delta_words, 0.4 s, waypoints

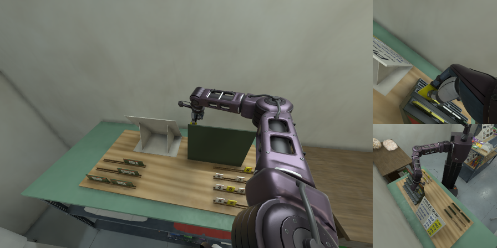R 40 429 535, -10 97 -22, 18 23 95, 0, tips 13 32 104, 20 43 106, 5 45 105, -9 36 47, -18 35 43. Base. Camera 682, 0 63 78, 100 0 0

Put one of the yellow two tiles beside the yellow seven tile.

R right 6 down 42 tipnear 2 cw 2 tipright 4 open 1t502511496i498494498m499495498r501499501l500500500 B500500500
